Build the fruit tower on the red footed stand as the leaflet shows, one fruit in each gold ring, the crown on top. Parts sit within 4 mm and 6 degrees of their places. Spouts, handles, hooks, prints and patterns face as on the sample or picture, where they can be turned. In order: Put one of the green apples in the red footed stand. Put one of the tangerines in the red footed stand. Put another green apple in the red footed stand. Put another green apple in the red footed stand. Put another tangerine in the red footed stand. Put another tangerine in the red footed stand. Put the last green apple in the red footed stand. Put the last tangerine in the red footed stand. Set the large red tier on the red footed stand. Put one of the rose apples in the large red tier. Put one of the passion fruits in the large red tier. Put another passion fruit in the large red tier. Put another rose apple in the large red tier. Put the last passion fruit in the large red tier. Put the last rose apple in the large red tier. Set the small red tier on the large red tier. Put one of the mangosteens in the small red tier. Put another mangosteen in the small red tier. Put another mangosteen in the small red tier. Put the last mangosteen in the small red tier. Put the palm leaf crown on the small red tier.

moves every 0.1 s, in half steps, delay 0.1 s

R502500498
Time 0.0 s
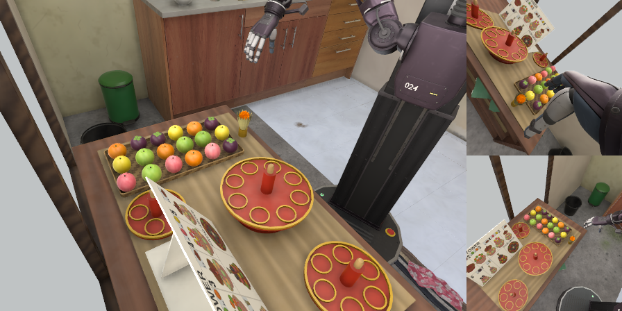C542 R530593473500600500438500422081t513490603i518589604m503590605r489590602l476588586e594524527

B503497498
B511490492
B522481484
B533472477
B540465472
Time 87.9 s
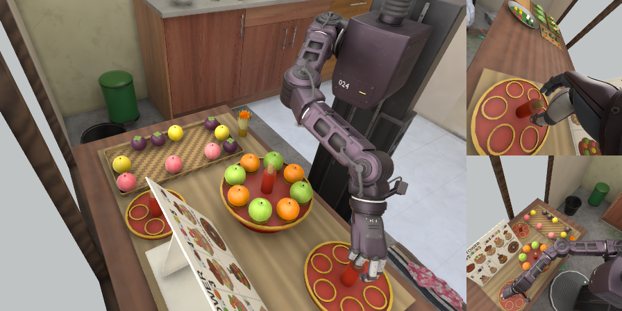C542 R575639324500600500501500400046t513510605i520568606m505569605r492534555l482533550e547586409

R500542502t501517497i499491499m500492498r500500499l500500499
R502524502t500505499i500497499m500496499r499500500l501500500
Rt500499500i500502500m500501500r500500501
Rt499492501m500504501r500500501l500500501
Rt500495501
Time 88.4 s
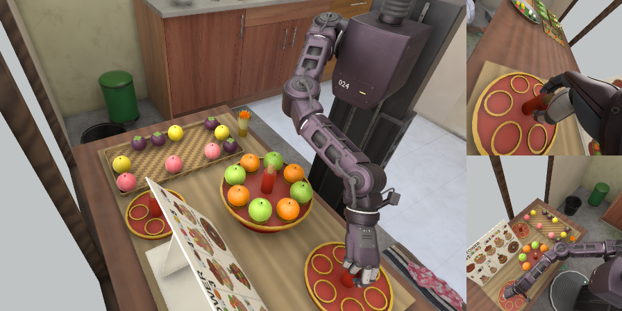C542 R575646324500600500501500400037t513515604i520565605m505565605r491534556l482533550e549593410

Rt500498500
hold
hold
R498500502
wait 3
Rt500505500i500495500m500495500
hold
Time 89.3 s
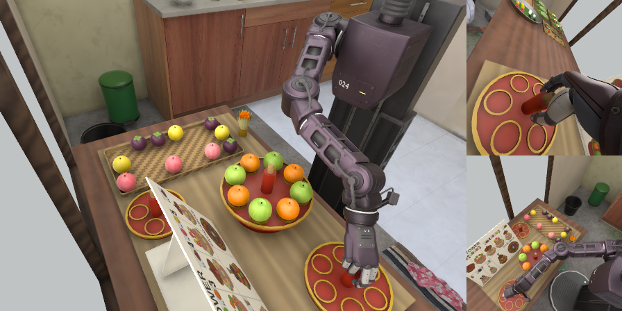C542 R575646325500600500501500400042t513512605i520567605m505567605r492534556l482533550e548593410

Rt500505500i500495500m500495500
Rt500505500i500495500m500495500
Rt500504500i500495500m500495500
Rt500504500i500495500m500495500
Rt500499500i500499500m500495500
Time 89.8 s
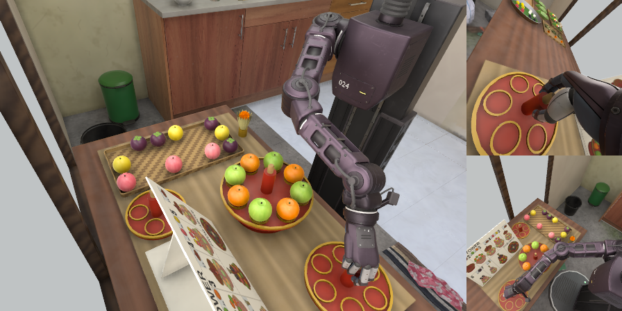C542 R575646325500600500501500400028t513519605i520560606m505559605r492534556l482533550e548593410

Rt500505499i500497499m500498499r500500499
Rt501512497i500495498m500496498r500500498l501500498
Rt501517495i499493498m500495497r500500497
Rt501516496
Ri499492499m500493498r500500498l501500498
R500494502i499492498r500500498
R500474502r500500498l501500498
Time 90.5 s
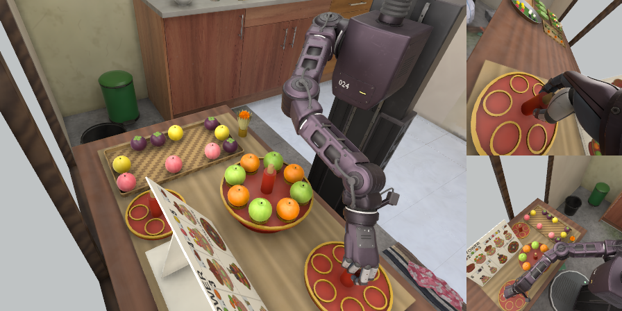C542 R575646325500600500501500400025t513520604i520558605m505558605r492534553l483533548e548593410

R500446502
R496418509500504500500r500500498l500500498
R488402519500508500500
R475398532500510500500e451442517
R464404547500512500500r500501498l500501498e439438528
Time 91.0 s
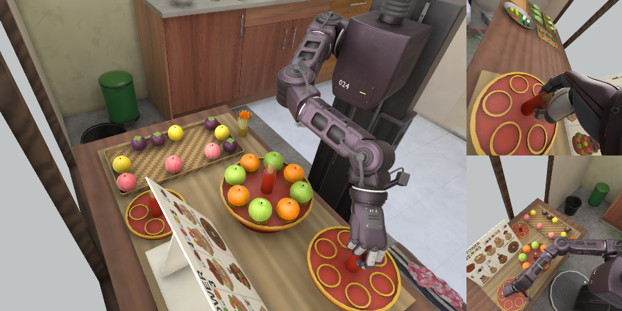C542 R573629327500600500497500400025t512520604i520558605m506558605r492533550l482533545e544586410

R454414560500514500500e431434538
R448422567500516500500e432432546
R444430570500518500500e434434554
R441438575502520500500t502515496r500501499l500501499e440428561
R438440578502520500500e442430569
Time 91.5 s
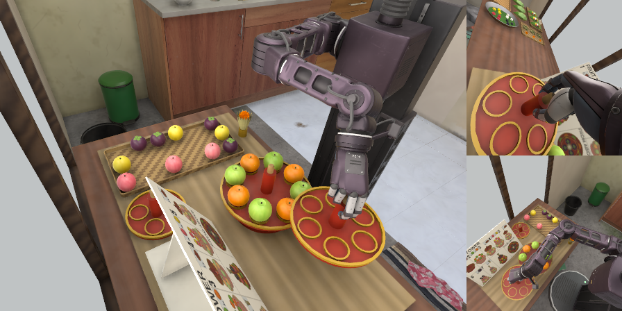C542 R561610341500600499484499401025t513520604i520558605m506558605r492534548l482534543e528571420

R436448580502520500500e447430575
R435452582502518500500e453436580
R435456582502518500500r499501499e458436587
R433462585500518500500e461450591
R433470583500516500500e463468590
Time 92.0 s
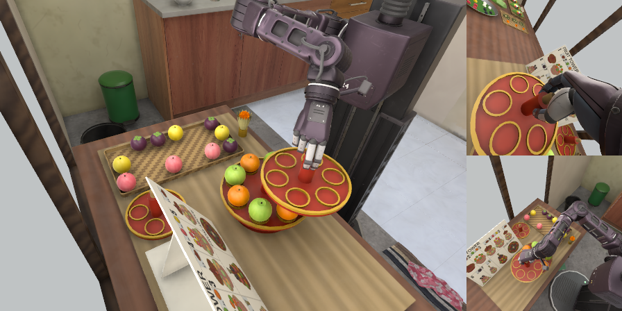C542 R545598361500600499469499405025t513520604i520558605m506558605r492536547l482535543e515554439

R433492583502514500500
R439512575502510500500
R464536547502506500500
R486548520
R502538502
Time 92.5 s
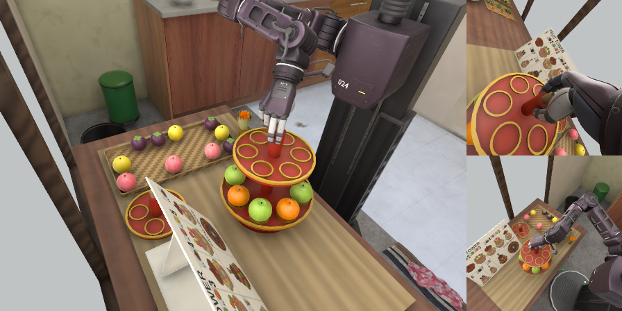C542 R531600378501600499460500408025t513520604i520558605m506558605r491536547l482535543e507553459

hold
hold
R502498502500502500500
hold
hold
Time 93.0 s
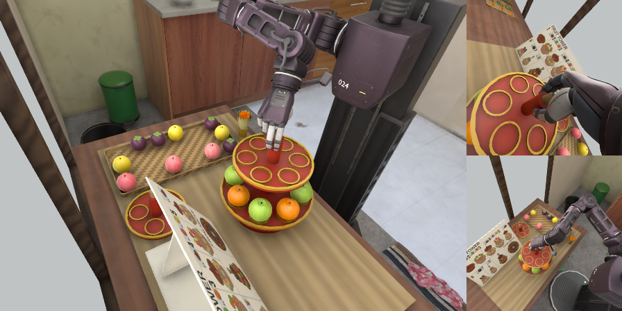C542 R531604378501600500460500409025t513520604i520558605m506558605r491536547l482535543e506556459

hold
hold
hold
R503498497
hold
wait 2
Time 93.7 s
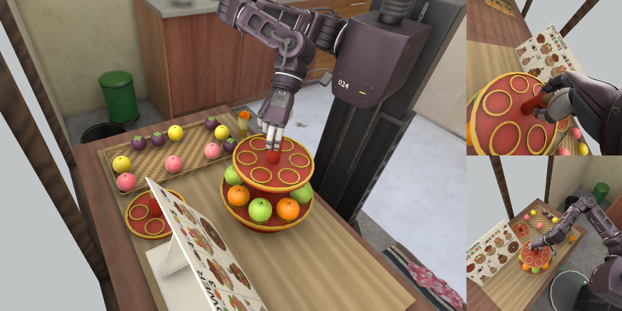C542 R531604378501600500460500409025t513520604i520558605m506558605r491536547l482535543e506556458

hold
R504502499498498502500
R503506497499498504500
R502506498
R502504498
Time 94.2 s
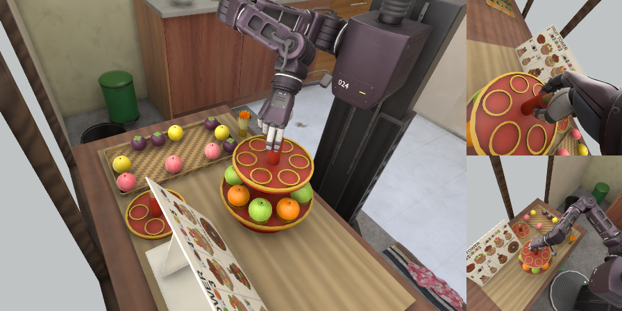C542 R531604377499600499460499408025t513520604i520558605m506558605r491536547l482535543e506556458

R502510500
R504516499
R504522499
R504522499
R504520499e500504498
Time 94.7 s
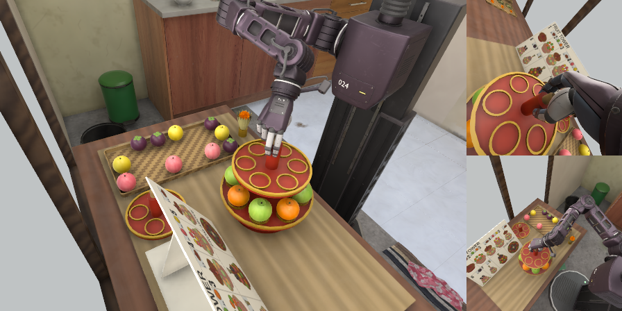C542 R531608377499600499460499408025t513520604i520558605m506558605r491536547l482535543e506558457

R502514500
R502506500
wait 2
Rt501511498i499494499m500494498
Rt500504500i500498500m500498500
Rt500499500i500501500m500501500
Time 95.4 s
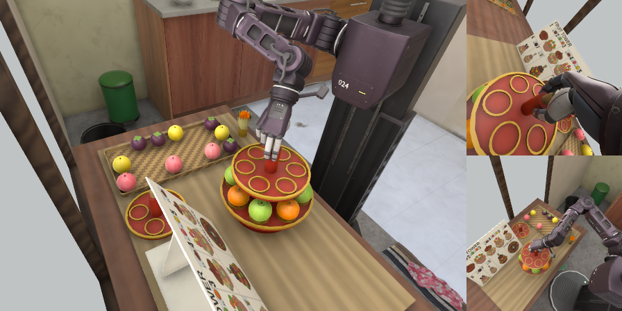C542 R531611377499600499460499408025t513520604i520558605m506558605r491536547l482535543e505559457

R504500499t500497500i500503500m500503500
Rt500495500i500505500m500505500
Rt500486500i500514500m500515500r500499504l500500502
Rt500489500i500512500m500513500r500499503l500499503
Ri500508500m500509500r500498506l501498505
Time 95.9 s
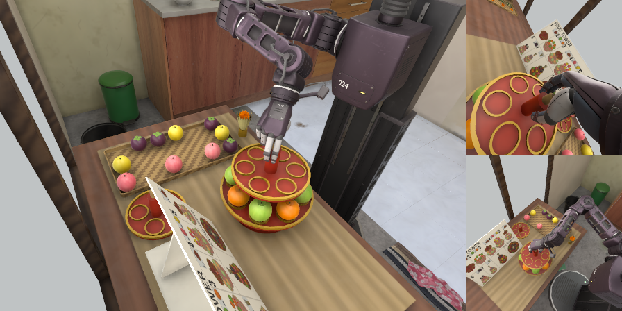C542 R531611377499600499460499408044t513511605i520568606m506568606r491535549l482535544e505559457

Rr500500503l500499503
Rr500500503
R502494502r500500502l500500501
R504472501l501500501
R503450503r500500502l501500501
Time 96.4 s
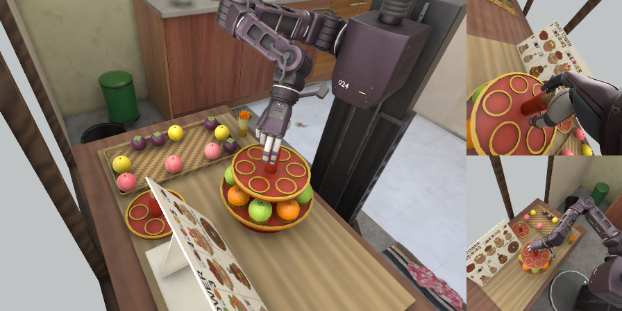C542 R531610377499600499460499408054t513506605i520572605m506573606r491534554l482533548e505559457

R491440516l500500501
R477450534r500500501l500500501
R456484557500498500500l500500501
R443520572
R438544578502498500500l501500501e481534599
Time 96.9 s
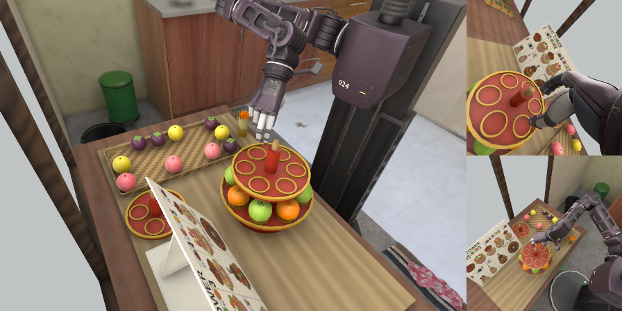C542 R525601385499600499461499408054t513506605i520572605m506573606r491534555l482533549e504555466

R440552577502496500500e489536597
R442556577e495538597
R442558577500496500500
R441560575500496500500
R443560572502496500500
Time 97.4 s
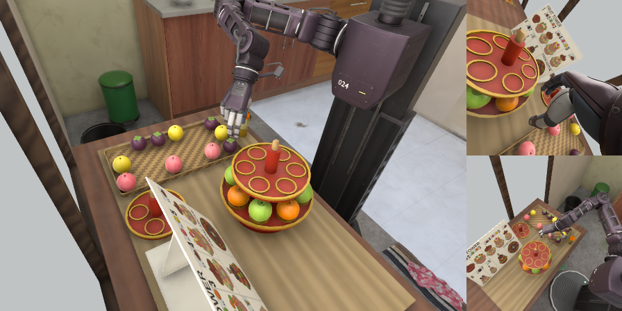C542 R509615405499600499464499407054t513506605i520572605m506573606r491534555l482533550e502564490

R444564570
R446570570502498500500
R453576562500496500500
R459580552
R473576535e506518519
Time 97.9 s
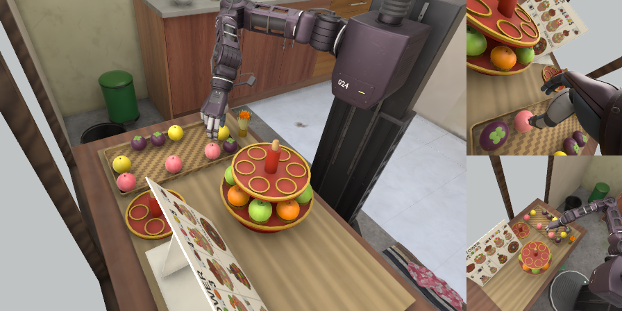C542 R496632421500600500467500406054t513506605i520572605m506573606r491534555l482533550e506574508

R489564517e502514502
R498536502
hold
R502500498
hold
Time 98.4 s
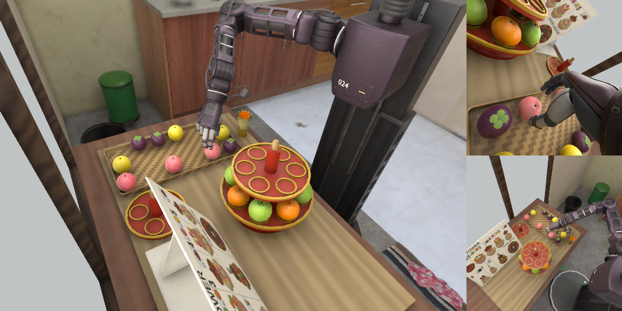C542 R493643425500600500467500406054t513506605i520572605m506573606r491534555l482533550e507577510

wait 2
R502522500t500498500i500502500m500502500
R500546500
R500558500502498500500i500502500
R502552498
R504534499
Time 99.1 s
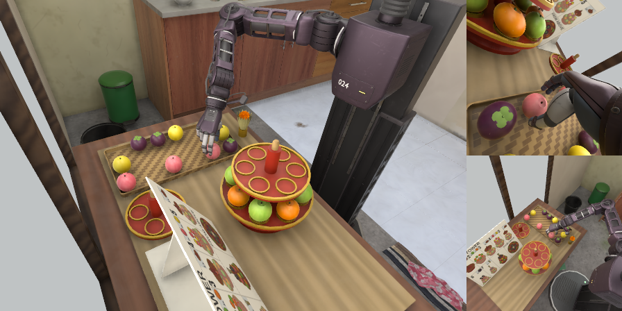C542 R493650425500600500467500406057t513504605i520574606m506575606r491534555l482533550e506580508

hold
hold
hold
R502498498
Rt500505500i500496500m500495500
hold
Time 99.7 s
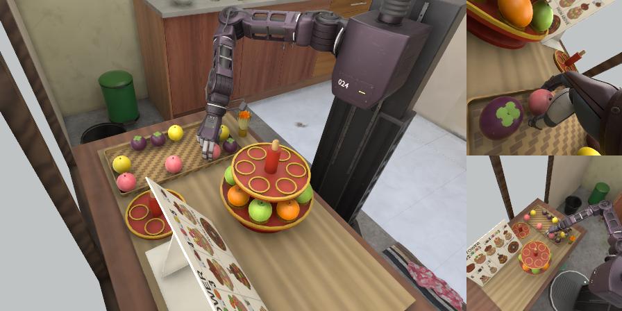C542 R493654425500600501467501405058t513504605i520574606m506575606r491534555l482533550e506582507

Rt500505500i500496500m500495500
Rt500504500i500496500m500495500
Rt500504500i500495500m500495500
Rt500499500i500495500m500497500
Rt500499500i500495500m500500499
Rt500504500i500499500m500498499
Rt500511500i499499500m500496499r500500498l500500498
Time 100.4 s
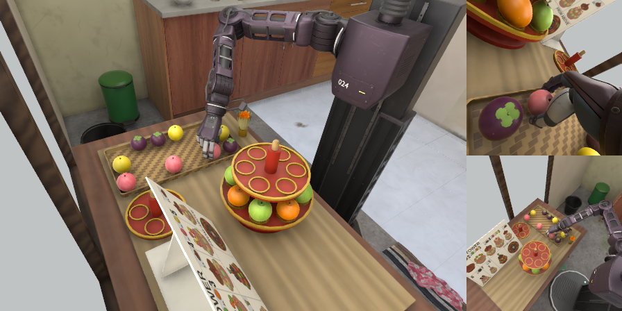C542 R493654425500600501467501405047t513507605i520566606m506568605r491534555l482533550e506582507

Rt501511499
Rt500509499i499497499r500500497
Ri500496499m500495499l501500498
R502484500t500507499r500500498
R502456500r500500498l500500498
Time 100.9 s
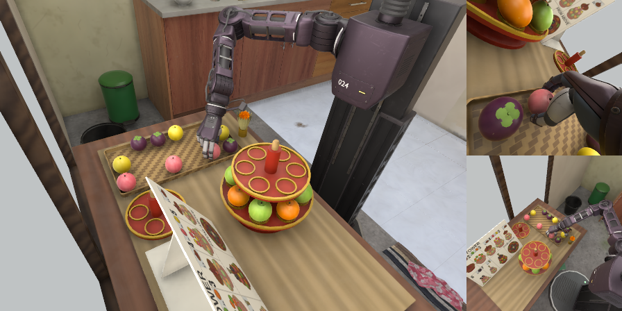C542 R493654425500600501468501405044t513510604i520567605m506567605r491534552l482533547e506582507

R508426488
R516406470500498500500r500500498l500500498
R527402449500494500500
R534404433500490500500
R540412423500488500500r500501499l500501499e482456440
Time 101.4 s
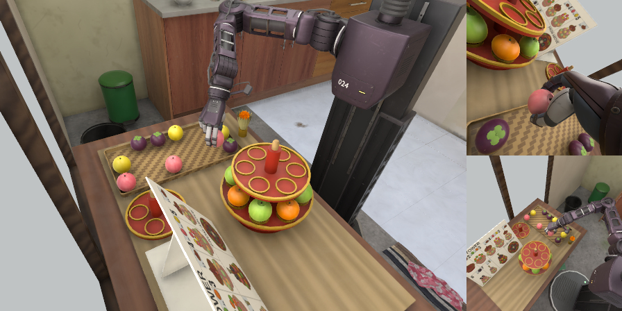C542 R496635418500600500470500405044t513510604i520567605m506567605r492534550l482533545e505576506

R543416417500488500500e483450426
R544422414500488500500
R545430410500488500500
R548434405500488500500r500501499l500501500
R550442403500488500500
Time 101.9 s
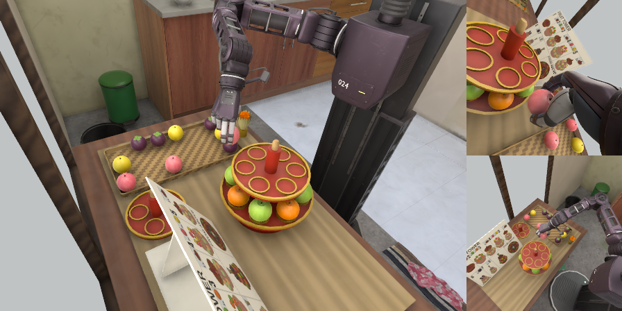C542 R506615397500600501480501402044t513510604i520567605m506567605r492535549l482534544e501566488

R551452398498486500500
R552462396498488500500e515474396
R554478394498490500500e523480392
R554496395500492500500
R545520416500492500500
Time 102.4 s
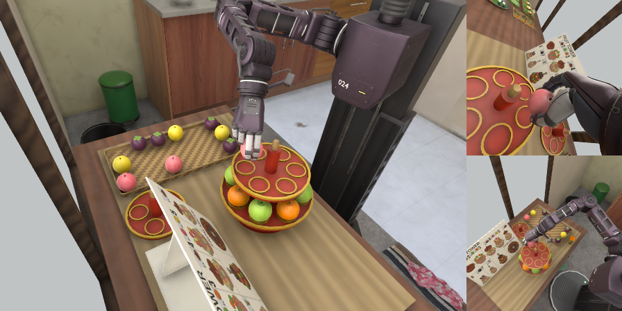C542 R518606372500600501490501401044t513510604i520567605m506567605r492536548l482535544e504559463

R526546451
R509548484
R502528500
hold
hold
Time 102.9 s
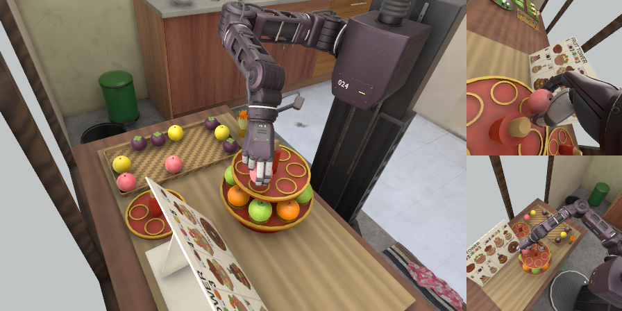C542 R523614363500600501492501400044t513510604i520567605m506567605r492536548l482535544e507563450

R504500499
hold
hold
R502504502502500500500
R502508500505500497500
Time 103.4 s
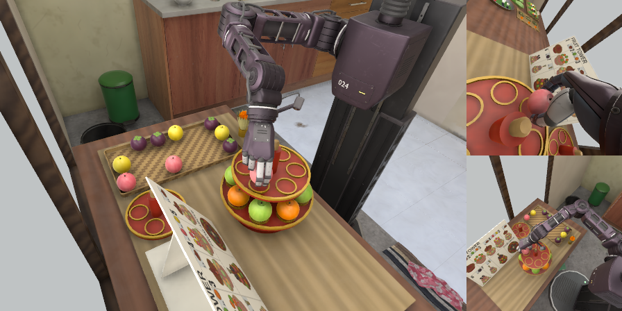C542 R523614363500600501492501400044t513510604i520567605m506567605r492536548l482535544e507564450

R502514500509500496500
R502518498509500496500
R502522500
R502520500503500497500
R502512502
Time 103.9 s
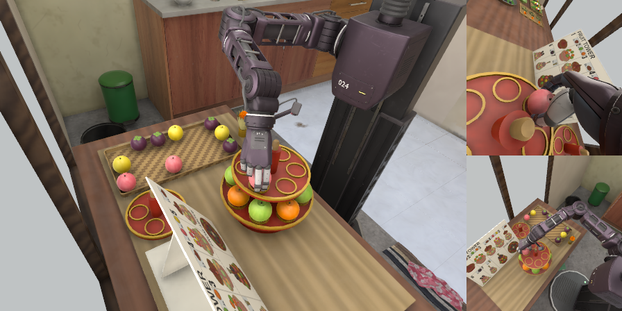C542 R523619363503600506493507400044t513510604i520567605m506567605r492536548l482535544e507566448

hold
R502500500
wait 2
Rt501504500i500499500m500497500
Rt500501500i500500501m500500501
Rt500498500i500502500m500502500
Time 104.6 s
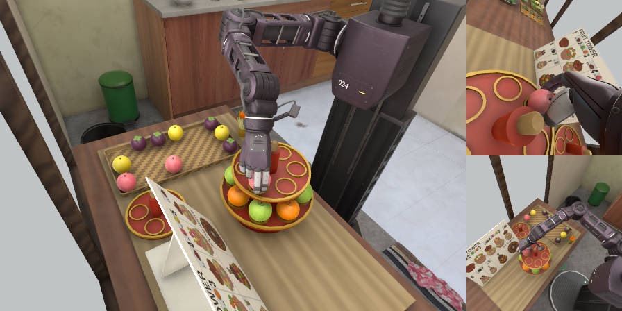C542 R522620363504600507493507401045t513510604i520567605m506567605r492536548l482535544e507567448

Rt500496500i500504500m500504500
Rt500495500i500505499m500505499
Ri500504500r500500501l500500501
Rt500498500r500498503l500500502
Rm500501500l501498504
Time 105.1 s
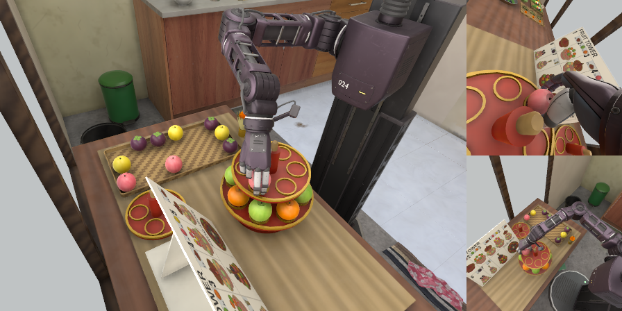C542 R522620363504600507493507401055t513505604i520572605m506572605r492536548l482535544e507567448

R504490499t500501500r500500502l500499503
R502474500r500500502
R502458498l500500501e504474499
R502450498r500500502l500500501e506466499
R502458498r500500502e504476501
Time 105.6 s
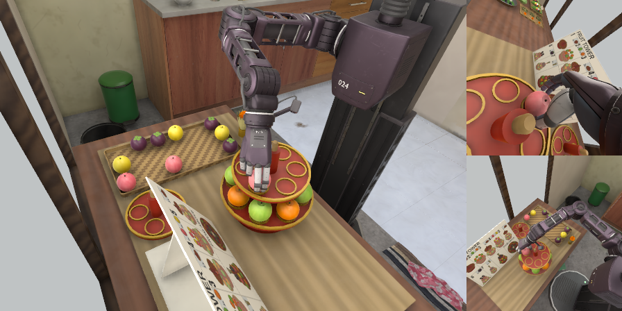C542 R522616363504600507493507401055t513505604i520573605m506573605r492534552l481534548e508564448

Rl500500501
R502492500r500500502l501499502
hold
R504498499
R500500502
R478504513498504500500
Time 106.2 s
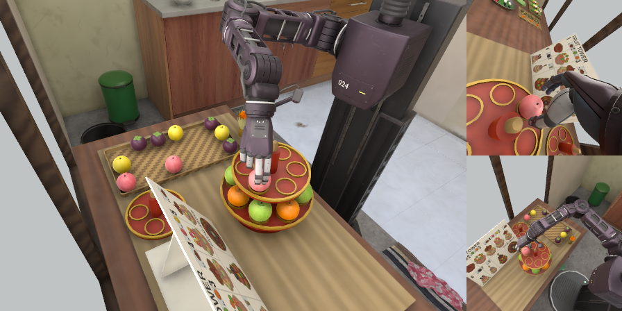C542 R522610362504600507493507401055t513505604i520573605m506573605r492534555l482533550e508561448

R451510528496510501500
R424516544492518502500
R408520554491524504500
R399524560489528505500e476518577
R396524558487530505500e482514574
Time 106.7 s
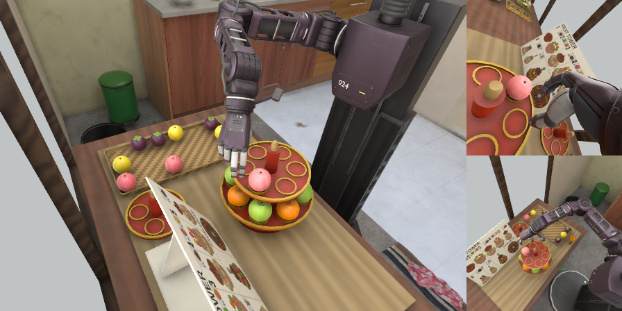C542 R508613370504600502482503402055t513505604i520573605m506573605r492534555l482533550e504564459

R396522558487534507500
R396524558485536507500
R398524558486538509500
R398526558486540509500
R400526555486540511500
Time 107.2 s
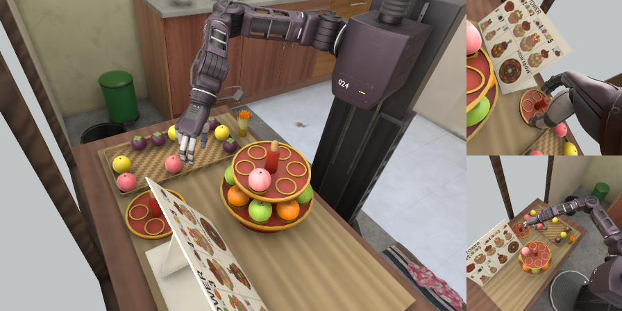C542 R482619384497599490455490411055t513505604i520573605m506573605r492534555l482533550e501569476

R398528556486538511500e498526537
R400530555489538513500e500522527
R398532556491538512500
R399536552491536512500
R400536549492532512500
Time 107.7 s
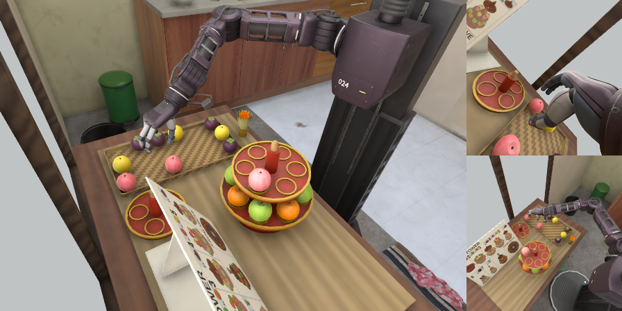C542 R456627398484597483431476432055t513505604i520573605m506573605r492534555l482533550e500576484

R403546544494528512500
R410554537494524512500
R433558521496518509500
R458554505
R483536496498504502500
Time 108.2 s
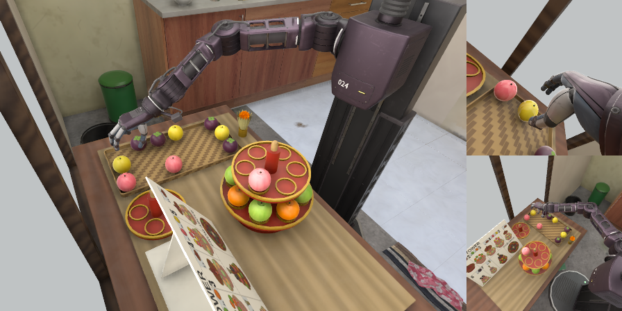C542 R433639408472594483420467451055t513505604i520573605m506573605r492534555l482533550e501586480

R495514497
hold
hold
hold
R496520493t500499500i500502500m500502500
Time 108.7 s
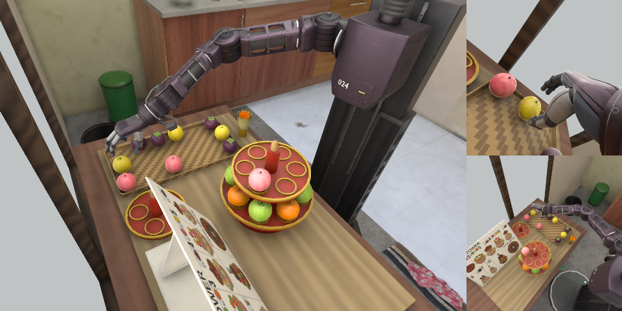C542 R430643408471594483419466452055t513505604i520573605m506573605r492534555l482533550e502589477

R490542490
R487556487
R485548489t500499500
R492530494
hold
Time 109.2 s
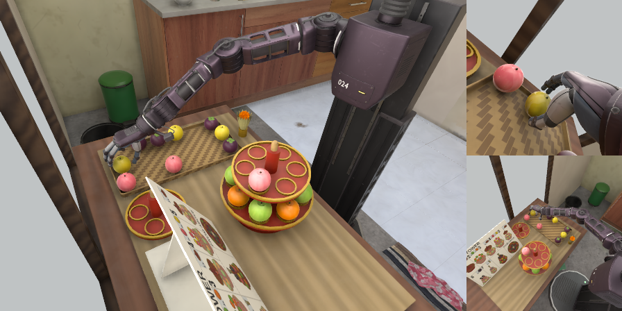C542 R427654405471594483419466452058t513504604i520575605m506575605r492534555l482533550e504596467

hold
hold
hold
Rt500506500i500495500m499495500
hold
Ri500495500m500495500
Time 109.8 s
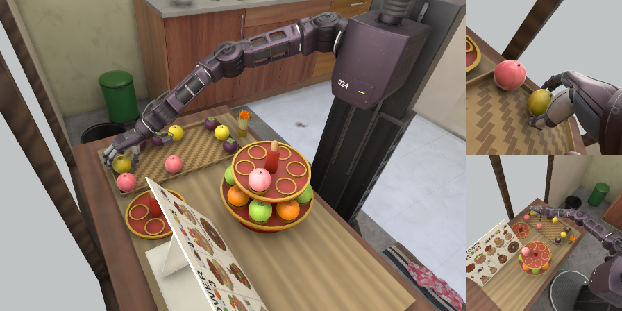C542 R426654405471594483419466452054t513506604i520573605m505573605r492534555l482533550e504596467

Rt500505500i500495500m500495500
Rt500505500i500495500m500495500
Rt499500500i500495500m500500501
Rt500504500i499499500m500499500l500500499
Rt501509500i499498500m500497500r500500498l500500498
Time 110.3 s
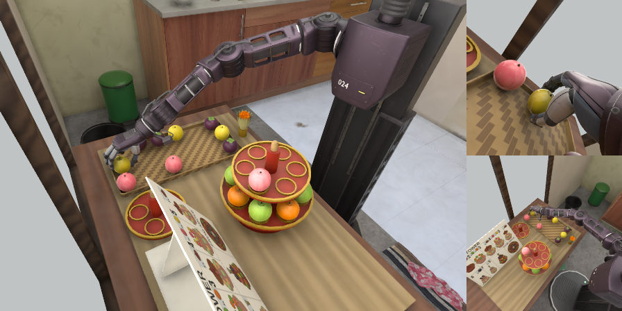C542 R426654405471594483419466452047t512509604i521567605m505569605r492534555l482533550e504596467

Rm500497499
Rt501509499i500496499m500496499r500500498l501500498
R504492499r500500498l501500498
R504468499t500507499r500500498e492474512
R506438501500498500500r500500498l500500498
